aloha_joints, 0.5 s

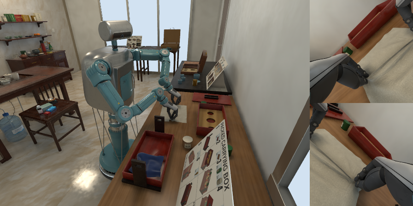R joints 44 19 -58 104 10 -86 57, 504 -61 24, -1 1 -100, 100 4 0, 0, tips 14 38 125, 24 45 124, 5 49 125. L joints 97 32 -125 112 32 -63 108, 497 144 24, 0 0 -100, -100 -4 0, 0, tips 14 -37 124, 25 -46 124, 4 -51 125. Torso joints 278. Base. Camera 661 -1033 664, -25 85 -47, 96 27 -3
[1.701, 0.563, -2.179, 1.950, 0.554, -1.102, 1.892, 0.00, 0.014, -0.037, 0.124, 0.025, -0.046, 0.124, 0.004, -0.051, 0.125, 0.769, 0.330, -1.006, 1.810, 0.171, -1.493, 0.994, 0.00, 0.014, 0.038, 0.125, 0.024, 0.045, 0.124, 0.005, 0.049, 0.125, 0.278, 0.000, 0.000, 0.000]

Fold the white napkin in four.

[1.740, 0.584, -2.162, 1.990, 0.595, -1.121, 1.865, 0.00, 0.017, -0.059, 0.116, 0.020, -0.036, 0.119, 0.005, -0.044, 0.122, 0.791, 0.329, -0.986, 1.845, 0.193, -1.545, 0.981, 0.00, 0.017, 0.059, 0.116, 0.019, 0.034, 0.118, 0.005, 0.042, 0.122, 0.278, 0.000, 0.000, 0.000]
